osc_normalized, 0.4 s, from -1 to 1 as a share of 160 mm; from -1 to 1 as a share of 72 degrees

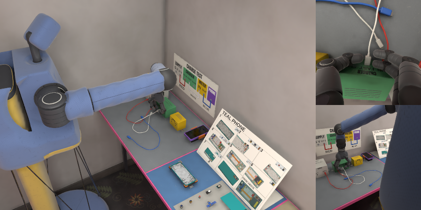R 759 181 34, -2 3 -100, -25 97 4, 24, tips 0 -25 159, 15 21 160, -15 22 160. Camera 68 -1415 1447, 31 72 -62, 92 -40 0

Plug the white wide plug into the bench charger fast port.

[-0.007, 0.001, 0.069, 0.000, 0.000, 0.000, 0.68, 0.000, 0.000, 0.000, 0.000, 0.000, 0.000, 0.000, 0.000, 0.000]
